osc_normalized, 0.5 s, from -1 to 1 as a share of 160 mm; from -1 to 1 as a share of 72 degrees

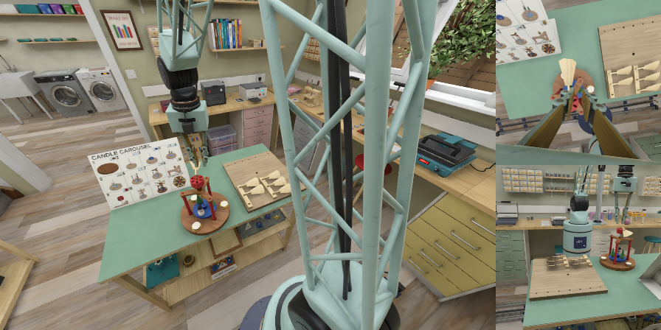R 635 127 317, 4 -1 -100, -31 -95 -1, 21. Base. Camera 57 174 758, 69 -32 -65, -42 -91 0

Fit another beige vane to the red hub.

[0.055, -0.562, -0.565, 0.016, 0.024, -0.416, 0.76, 0.000, 0.000, 0.000]
